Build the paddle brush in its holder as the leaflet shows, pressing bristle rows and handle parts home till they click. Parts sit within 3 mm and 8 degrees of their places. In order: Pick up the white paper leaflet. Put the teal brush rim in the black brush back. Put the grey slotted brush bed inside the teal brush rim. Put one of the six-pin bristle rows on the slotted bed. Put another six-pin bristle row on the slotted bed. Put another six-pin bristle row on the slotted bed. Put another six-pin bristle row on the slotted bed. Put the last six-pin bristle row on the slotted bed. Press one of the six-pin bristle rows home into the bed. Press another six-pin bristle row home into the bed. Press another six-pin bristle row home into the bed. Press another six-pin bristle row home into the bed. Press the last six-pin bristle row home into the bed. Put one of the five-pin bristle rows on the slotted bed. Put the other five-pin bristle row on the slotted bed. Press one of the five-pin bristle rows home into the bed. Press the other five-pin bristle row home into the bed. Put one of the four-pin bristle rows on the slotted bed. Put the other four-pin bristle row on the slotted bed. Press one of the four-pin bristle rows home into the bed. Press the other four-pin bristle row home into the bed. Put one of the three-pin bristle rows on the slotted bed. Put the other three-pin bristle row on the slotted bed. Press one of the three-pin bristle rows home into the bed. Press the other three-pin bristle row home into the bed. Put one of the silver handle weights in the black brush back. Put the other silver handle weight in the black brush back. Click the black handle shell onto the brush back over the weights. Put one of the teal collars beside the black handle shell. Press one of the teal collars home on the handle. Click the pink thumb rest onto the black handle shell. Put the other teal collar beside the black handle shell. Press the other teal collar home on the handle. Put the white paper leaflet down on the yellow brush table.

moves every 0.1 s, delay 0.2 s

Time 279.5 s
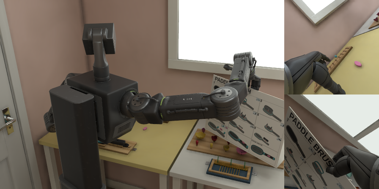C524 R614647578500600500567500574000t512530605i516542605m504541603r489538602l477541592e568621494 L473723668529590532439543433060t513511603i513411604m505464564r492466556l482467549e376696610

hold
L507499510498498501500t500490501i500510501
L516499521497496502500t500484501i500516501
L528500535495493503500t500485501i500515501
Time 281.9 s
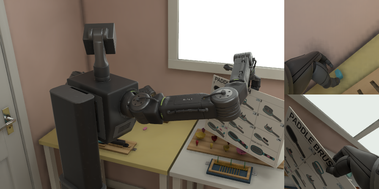C524 R614647578500600500567500574000t512530605i516542605m504541603r489538602l477541592e568621493 L514734719504599513465513407021t513484604i513438605m505463563r492466556l482467550e447684641

hold
hold
hold
hold
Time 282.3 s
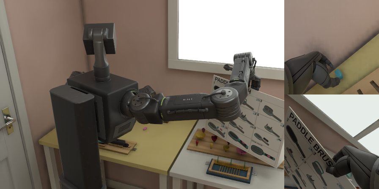C524 R614647578500600500567500574000t512530605i516542605m504541603r489538602l477541592e568621493 L514734719505599513465513407021t513484604i513438605m505463563r492466556l482467550e447684641

hold
hold
hold
hold
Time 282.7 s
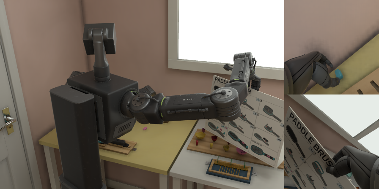C524 R614647578500600500567500574000t512530605i516542605m504541603r489538602l477541592e568621493 L514734719505599513465513407021t513484604i513438605m505463563r492466556l482467550e447684641

L499503500501501499500
L500508500501502499500
L500514500
L500515500
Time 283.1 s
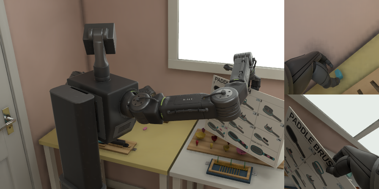C524 R614647578500600500567500574000t512530605i516542605m504541603r489538602l477541592e568621493 L514734719505599513464514408021t513484604i513438605m505463563r492466556l482467550e447684641

L499511499
L499506499
hold
Lt500497500i500503500
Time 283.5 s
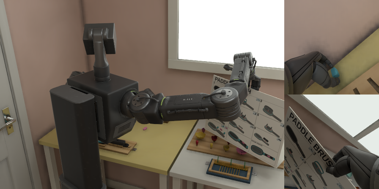C524 R614647578500600500567500574000t512530605i516542605m504541603r489538602l477541592e568621493 L515739719505599513463514408021t513484604i513438605m505463563r492466556l482467550e449684641

Lt500492500i500508500
Lt500497500i500502500
Lt500491499i501508499m500500498r500500498l501500499
Lt501486497i502514496m500500497l501500498
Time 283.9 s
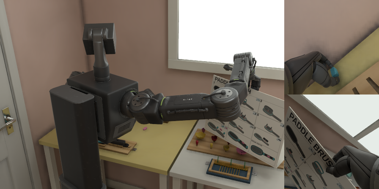C524 R614647578500600500567500574000t512530605i516542605m504541603r489538602l477541592e568621493 L515739719505599513463514408015t513480604i513442605m505463562r492466556l482467550e449683641

Lt501482495i502517494r500500497
Li502516495m500500497l500500498
Lt502482495r500500498l500500498
Lm500500497r500500498
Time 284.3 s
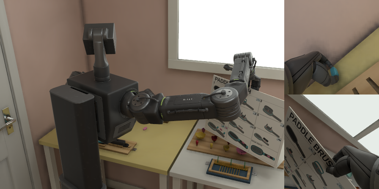C524 R614647578500600500567500574000t512530605i516542605m504541603r489538602l477541592e568621493 L515739719505599513463514408011t513478604i513445605m505463560r492466553l482467548e449683641

Lr500500498l500499498
Li502516495m500500497r500500498
hold
Lm500500498r500500498l500499498
L498492499
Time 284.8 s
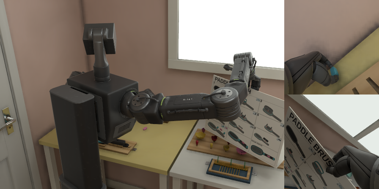C524 R614647578500600500567500574000t512530605i516542605m504541603r489538602l477541592e568621493 L515739719505599513463514408011t513477604i513444605m505463556r492466550l482466545e449683641

L498478499m500499498r500499498
L498464499
L498454499e490498507
L495458492501501499500e483504505
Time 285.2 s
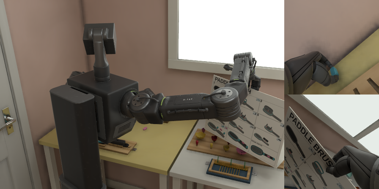C524 R614647578500600500567500574000t512530605i516542605m504541603r489538602l477541592e568621493 L515737719505599513463514408011t513477604i512444605m505463554r492466548l482465543e448684641

L489470478502504498500e472516497
L481484461504506498500t501483495r499499499e458530486
L475493446505509497500
L471498437507510496500
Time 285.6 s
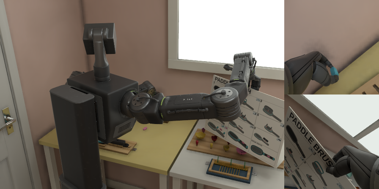C524 R614647578500600500567500574000t512530605i516542605m504541603r489538602l477541592e568621493 L514724717506599514462516409011t513477604i512444605m505462553r492465548l482465543e442686642

L469500432507511495500
L468501431507511495500
L469501431507511495500
L469501431507511495500
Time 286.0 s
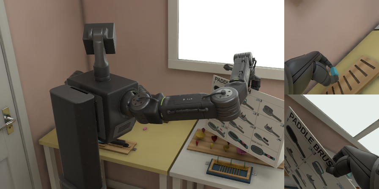C524 R614647578500600500567500574000t512530605i516542605m504541603r489538602l477541592e568621493 L506722698512597521454524414011t513477604i512444605m505462553r491465547l482465543e424698633

L469501431507511495500e443509464
L469503432507510495500e444504463
L470506433507510495500
L474513443505509496500
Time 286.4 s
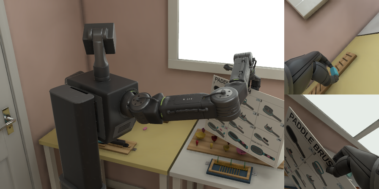C524 R614647578500600500567500574000t512530605i516542605m504541603r489538602l477541592e568621493 L497722676520594527446534423011t513477604i512444605m505462553r491465547l482465543e405704621

L482523460504507497500
L489525477
L495519490
hold
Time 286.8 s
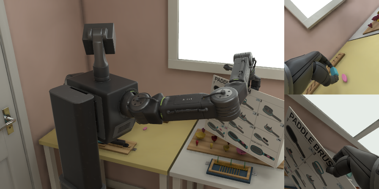C524 R614647578500600500567500574000t512530605i516542605m504541603r489538602l477541592e568621493 L489725657527591532440542432011t512477604i512444605m505462553r491465547l482465543e390704609

hold
L498500499
hold
hold
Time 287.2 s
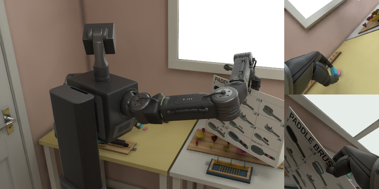C524 R614647578500600500567500574000t512530605i516542605m504541603r489538602l477541592e568621494 L488730655528590532440543433011t512477604i512444605m505462553r491465547l482465543e388704605

R498494500e500496501 L499496500e500496502
R498488500e500490501 L499490500e501490502
R498480500e500482501 L499482500e501482502
R498473500e500476502 L498474500e500476502
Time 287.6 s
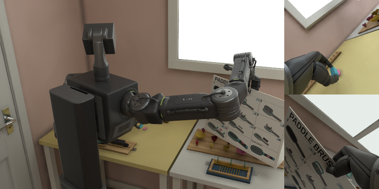C524 R614647578500600500567500574000t512530605i516542605m504541603r489538602l477541592e568620494 L488730655528590532440543433011t512477604i512444605m505462553r491465547l482465543e388704605

R498466500e501472502 L498467500e500473503
R498466500e501471502 L498467500e501472502
R498467500e500471502 L499468500e501472501
R498469500e500471501 L499471500e501472501
